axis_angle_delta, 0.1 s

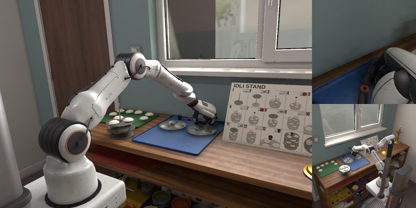R 913 -94 824, 32 21 -92, 54 -84 0, 6, tips 25 46 154, 26 84 157, 9 62 95, -14 58 84, -30 58 76. Base. Camera -337 -601 1312, 80 54 -25, 54 -84 -6

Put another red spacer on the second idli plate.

position: -0.1 0.1 1.2; gripper: 0.0; thumb: 0.1 0.7 -0.2; index: 0.1 -0.7 -0.3; middle: 0.0 0.1 -0.3; ring: -0.1 0.1 -0.3; little: 0.0 0.1 -0.2
base: 0.0 0.0 0.0
